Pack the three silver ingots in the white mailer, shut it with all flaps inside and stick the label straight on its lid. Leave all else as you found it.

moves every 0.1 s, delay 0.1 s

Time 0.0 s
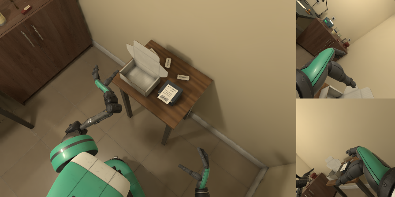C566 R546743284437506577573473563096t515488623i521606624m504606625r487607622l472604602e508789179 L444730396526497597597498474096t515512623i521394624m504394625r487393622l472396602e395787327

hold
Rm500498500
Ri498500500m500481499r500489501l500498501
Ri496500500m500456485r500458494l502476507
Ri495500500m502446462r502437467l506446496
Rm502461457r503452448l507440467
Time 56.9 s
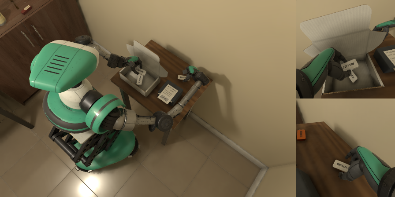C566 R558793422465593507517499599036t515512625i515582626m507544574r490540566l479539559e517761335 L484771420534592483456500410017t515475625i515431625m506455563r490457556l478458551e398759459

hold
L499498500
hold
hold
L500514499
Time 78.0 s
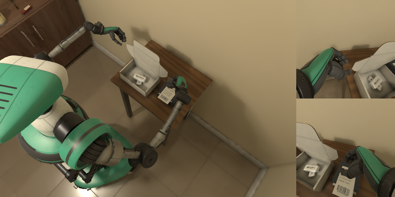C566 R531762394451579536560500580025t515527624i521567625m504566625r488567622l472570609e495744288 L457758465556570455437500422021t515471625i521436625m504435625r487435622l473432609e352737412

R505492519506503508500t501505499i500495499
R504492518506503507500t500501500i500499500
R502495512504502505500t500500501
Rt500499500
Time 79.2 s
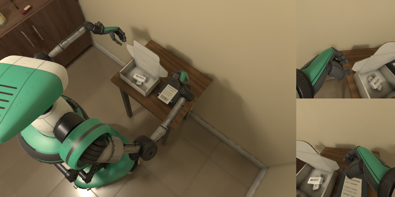C566 R533758402444569545563501578021t515529624i521565625m504565625r488565622l472568610e495743296 L457758465556570455437500423021t515471625i521436625m504435625r487435622l473432609e352737412

hold
R489500509501502499500t500504500i500495500m500495500r500495500l500494500 L510500491499499500500t500494499i500504500m500504500r500505500l500505500
R478499518501503499500 L521500482499498500500
R471499523500504500500i500494500m500495500r500495500l501494500 L528500476500497500500t500495500i500504500m500504500r500506500l500505500
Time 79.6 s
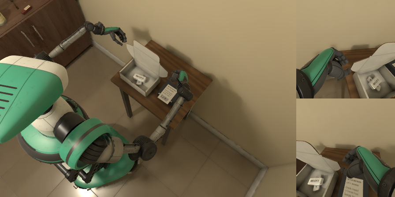C566 R530758404445570546564500577016t515531624i521562626m504562625r488562622l472564610e494744296 L460758463556569455437499422016t515468624i521438625m504438625r487438622l472435609e352737412

R474499520500505500500t500503501i500494500m500495500r500495500l501494500 L526499478500495500500t500497500i500504500m500504500r500506500l500506500
R481500512500510500500i500494500m500495500r500495500l500494500 L516500484500490500500t500497500i500504500m500504500r500506500l500506500
R490500503500516500500t500504500i500494500m500495500r500495500l500494500 L504500491500484500500t500496500i500505500m500505500r500506500l500506500
R494499497500519500500t500506500i500495500m500495500r500495500l500495500 L497500494500481500500i500505500m500505500r500500499l500506500
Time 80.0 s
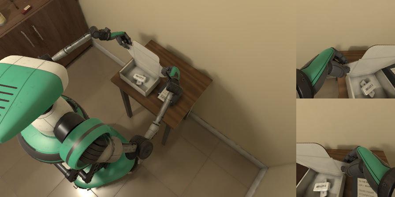C566 R522758411450570552572500569006t515534625i521555626m504555625r488556622l472557610e489747298 L468758455560569461446499416006t515464624i521443625m504443625r487444622l472442609e355740410

R493499494501520500500t500506500m500496500r500499500 L496499492500480500500t500501500i500505500m500505500
R491500494501520500500t500504498i500497498m500499499r500498499l500495499 L496500490500480500500t500499500m500502500r501501499
R488500494500520500500t502512495i499494497m500498498r500496498 L496500488500480500500t501492498i500503499m500501499l500502500
R484500494499519500500t503519492i499492496m501495497 L497500484500480500500t502484494i500505497m500503498
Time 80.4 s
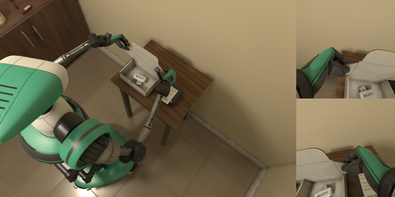C566 R520758409467569564589499547001t514536625i521550625m504553626r487556623l472551609e481753294 L467758453569569479471500404002t515464625i521448625m504446626r487443622l472447610e352745404

R481500495500519500500t504520492i499491496r501494498 L498500481500480500500t503480492i499508496m500505497r500505498
R478499498500520500500t504518493m500494497e472511505 L501499479499480500500m500506497
R476499502500520501500t503513496i500492497m500495498r501496499e478507507 L506499477499480500500t502487496i499508497m500505498r501504498
R475499507500519501500t501504499i500496499m500499500r500501500e483504512 L512499477499480500500t501496499i500503499m500501500r501499500
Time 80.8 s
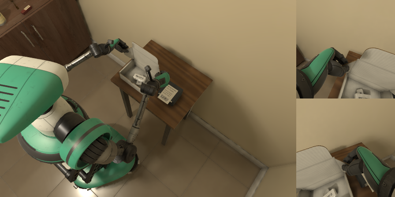C566 R514758407486570570598499520000t514540623i520553626m504553625r488552621l472549609e469758294 L466758447572569499499499400000t514459623i520446625m504445625r487445621l472449610e355752394

R475499512500518500500t499499500i500498499m500502500r499505501l500501500e486501517 L516499478500481500500t500502500i501502499m500499500r500496502l500499500
R477499514500514500500t498498499i500497498m500503500r499505501l500502500e495499517 L517499481500485500500t499502500i501502499m500497501r499495502l500498500
R480500514500508500500t497497500i500495498m500503500r499504501l500503500e504497512 L516500484500492500500t498502499i501504498m500496500r500496501l500497500e520501495
R483501510500498501500t497498500i500492497m501502500r500504500l500503500e514496500 L511501486499502500500t498502500i500506498r500496500l500497500e504498504
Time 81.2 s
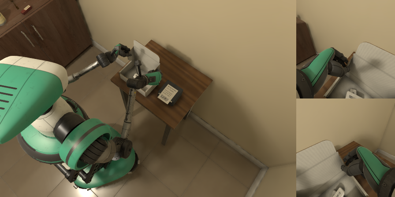C566 R507758410504569572600499495009t517536624i520564628m504556626r487556622l472551609e464759299 L471757441570569517524500403008t517463624i521436627m503444626r487441623l472447610e366757384

R487502503500488501500t497496500i500495498m501506500r500507500l499505500e518497486 L504502489499511500500t497505499i500505497m500494500r500494500l500494500
R499504485502482501500t497490499i501497496m500510499r500511499l500516500e521497464 L485504496499518498500t498512500i500503496m500489500r500492499l500485500
R513506469504479502500t498483499i502502497m500515499r501512500l500521501e526494446 L467505507499521496500t498518499i501499496m501486500r500488499l500482500
R530506463505479502500t499483499i502503496r501510500l500517501e535485439 L458506523499521495500t499516500i501496497m501489500l500488500
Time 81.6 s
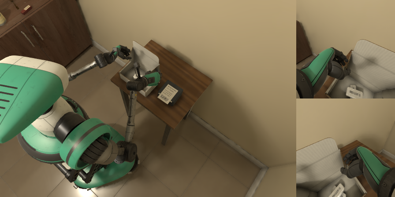C566 R505759407493568573600500509026t514527624i520569626m504566625r487566622l472563609e470758294 L468758438573568507510499401025t515473624i521432625m503434625r488433622l472435610e361756386

R544506468505479502500t501494500m500506500r500507500l501510500 L461507537500521495500t500506500i500493499r500494500l501491499
R553508488505479502500t501502500i500502500 L479508549499520494500t501499501i500497501
R555508505505481502500t501504501 L495508554499518494500i500499502
R540504509503489501500 L502505540499511496500l500499500
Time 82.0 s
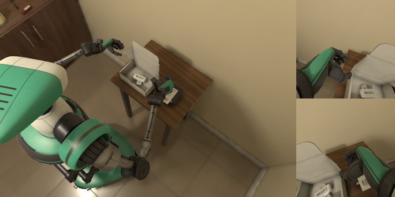C566 R521761399470562572593501537042t514518624i522575624m504574625r487575622l473577609e486750275 L456761452577562485482498402042t514482624i521425624m504426625r488426622l473423609e339748396

L500501519
R503499499
Ri500500501 L498498499501500500500
hold
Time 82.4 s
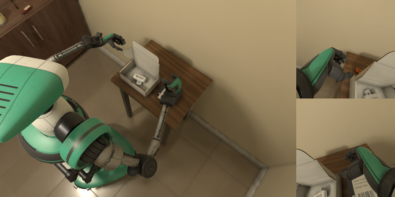C566 R528762400465561571590501543041t515519625i521575625m504574625r487575622l473577609e494744276 L457761459577560479475498403040t515481625i521426625m504426625r488425622l473423609e339742404

hold
R501501501500500500500
hold
L500500501
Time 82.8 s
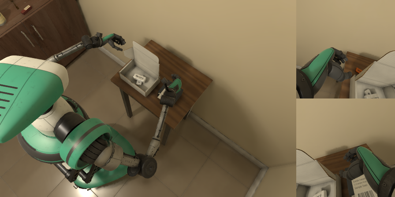C566 R528762401465561572590501543041t515519625i521575626m504574625r487575622l473577609e494744276 L457762460577560479475499403040t515481625i521426625m504426625r488425622l473423609e339742403

hold
hold
hold
R497502516502492501500 L515501498500507498500
R492503529504485502500 L528502496500515496500
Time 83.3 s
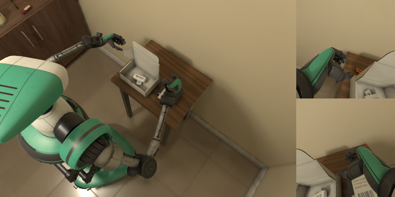C566 R528762400466561572590501543041t515519625i521575626m504574625r487575622l473577609e494744276 L457762460577560480475499403040t515481625i521426625m504426625r488425622l473423609e340742404

R489502526505481502500 L527502493500519495500
R487502513505481501500 L516501489499519495500e508487514
R485499505506482501500 L508499485499518494500e506492509
R484497505506482502500 L507496485500518494500
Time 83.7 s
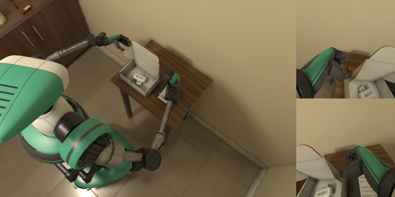C566 R523763409448556565578500563041t515519625i521575626m504574625r487575622l473577609e499740283 L466763456574556462454500411040t515481625i521426625m504426625r488425622l473423609e345738410

R484496507505481502500 L509496486499519494500
R486493509505481502500 L511493489499519494500
R489493509505481502500t501499500 L511493491499519494500
R491492508506481502500 L510491493500519494500
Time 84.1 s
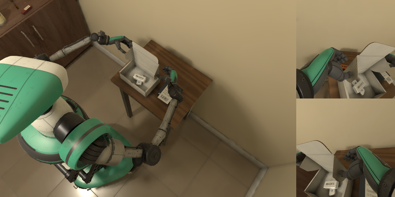C566 R517761411431550553559496581040t514520624i521575626m504574625r487575622l473577609e498740290 L469761450566550443433504426040t514480625i521426625m504426625r488425622l473423609e352739411

R491491507506481501500t502499500 L509491493500519494500t502501500
R492492507505482501500 L508491493499518494500
R494495505503489501500 L505495495499512496500
Rt502501500 L502498498t502500499
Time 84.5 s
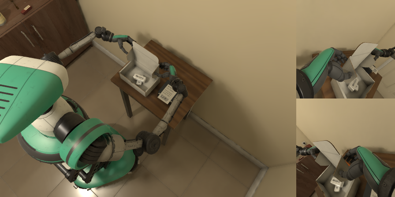C566 R513758413418545537536490593041t514518624i521575626m504574625r487575622l473577609e498738303 L472757447552544427416510446041t514481625i521426625m504426625r488425622l473423609e365737412

R499499499t503501500
R499498499500500500500
Rt502501500 Lt502499500
hold
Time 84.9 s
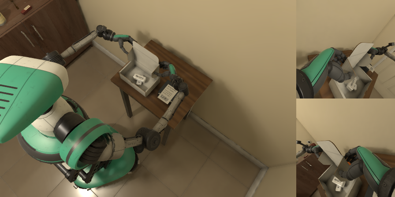C566 R512757414417544534533489594041t515518624i521575626m504574625r487575622l473577609e498737306 L473757446550543425414511450042t515482624i521425626m504426625r488425622l473423609e368736413

Rt502502500
R500500500t501502500
L500499498t501498501i499501500
hold
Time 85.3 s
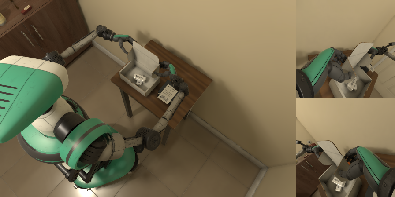C566 R512757414417544534533489594041t516518624i521575626m504574625r487575622l473577609e498737306 L473757446550543425414511449041t516482624i521425626m504426625r488425622l473423609e368736413

hold
Rt500502499
Rt500503499
hold
R498500498501500499500 L499501497502500499500t500499500i501502499
R494501495503500497500 L498502494504500498500
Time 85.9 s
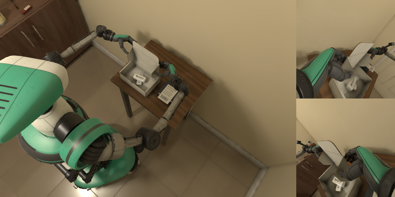C566 R512757414417544534533489594041t515519624i521575626m504574625r487575622l473577609e498737306 L473757446550543425414511449040t516481625i520425626m504426625r488425622l473423609e368736413

R491502492506500494500t500502500 L495504491507499496500
R489504489508500492500 L492506488509499493500
R489506487510500492500 L490508486510500491500t500499499
R489509487511500492500t501501501 L489509487511500491500
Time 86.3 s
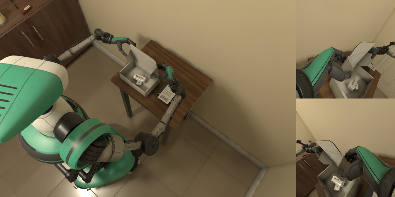C566 R509759410421548538531478592039t515520624i521575626m504574625r487575622l473577609e497741300 L470759443553547430416522451040t516481625i521426625m504426625r488425622l473423609e363740410

R490510488511500491500t501500501 L490510488511500491500i500501501
R490511489511500491500 L490511488511500491500
R490512489511500491500t500499500i499499499e488511486 L491512488511500491500t499500500
R491513490511500492500 L492513489511500491500
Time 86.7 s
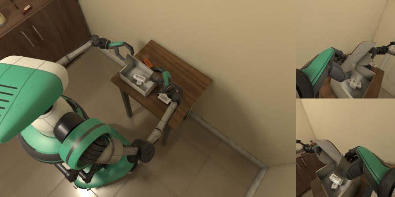C566 R505763406427551546527460588039t516520625i521575626m504574625r487575622l473577609e492746293 L467763438560551438420540455040t515480624i522425626m504426625r488425622l473423609e357746404

R492513491511500492500 L493513490511500491500i499503500e494510486
R492514491511500491500i500499500 L493514490510501491500i499503499
R494511493508500493500 L494512493508500493500
R496506497504500497500 L497507496504500496500
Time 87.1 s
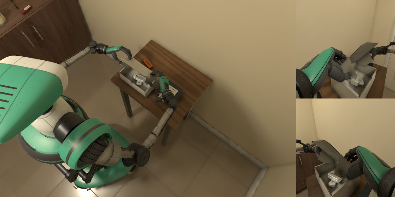C566 R502768402434552554522444580040t515520624i521575625m504574625r487575622l473577609e486751289 L464768434566552445425555463041t514481624i521426625m504426625r488425622l473423609e354750398

Ri500498500 Lt501499501
Rt500499500 Lm499500500
L500501500500500500500
R500500500
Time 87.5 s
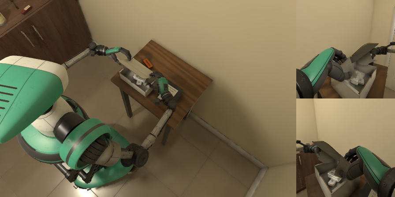C566 R502769402434551555521442579041t515519624i521574625m504574625r487575622l473577609e484752289 L463769434567552446427558464040t515481625i521426625m504425625r488425622l473423609e354751396

R501499500499500499500t500497500i500503500m500503500r500503500l500503500 L500500499t501502500i500499500m500498500r500497500l500498500
R507491503495504497500t501495500i500506500m500505500r500505500l500505500 L497500498500499499500t501504500i500497500m500496500r500496500l500496500
R513482506491508495500t501496500i500504500m500503500r501502500l500502500 L494501498499498498500t501503499i500499500m500498500r500498500l500498500
R514475508489511493500t501492500i500506500m500506500r501506500l500505500 L493502497499497497500t501508499i500494500m500494500r500494500l500496500
